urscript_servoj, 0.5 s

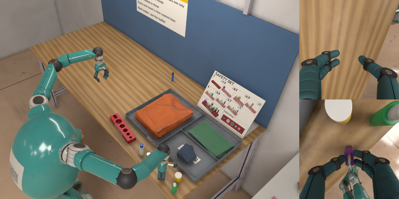R joints 82 102 -77 101 -79 70 -23, 431 -479 47, 0 1 -100, -75 -66 -1, 15, tips 0 -16 145, 12 16 146, -12 16 146. L joints 108 73 -77 72 -80 95 -150, 580 364 180, 0 0 -100, -99 -11 0, 42, tips 0 30 146, 12 -29 147, -12 -29 147. Torso joints 428. Base. Camera -203 -1139 1488, 47 57 -68, 77 -64 -1
servoj([1.4325, 1.7819, -1.3466, 1.7713, -1.3780, 1.2282, -0.4065]) # right
rq_move(224) # right
set_thumb([0.000, -0.016, 0.145]) # right
set_index([0.012, 0.016, 0.146]) # right
set_middle([-0.012, 0.016, 0.146]) # right
servoj([1.8862, 1.2820, -1.3368, 1.2630, -1.3888, 1.6664, -2.6235]) # left
rq_move(171) # left
set_thumb([0.000, 0.030, 0.146]) # left
set_index([0.012, -0.029, 0.147]) # left
set_middle([-0.012, -0.029, 0.147]) # left
set_torso([0.428])
set_base([0.000, 0.000, 0.0000])

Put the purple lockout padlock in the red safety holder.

servoj([1.4768, 1.8083, -1.2992, 1.7738, -1.3483, 1.3196, -0.3870]) # right
rq_move(254) # right
set_thumb([0.000, -0.004, 0.141]) # right
set_index([0.012, 0.008, 0.143]) # right
set_middle([-0.012, 0.007, 0.143]) # right
set_thumb([0.000, 0.029, 0.146]) # left
set_index([0.012, -0.029, 0.146]) # left
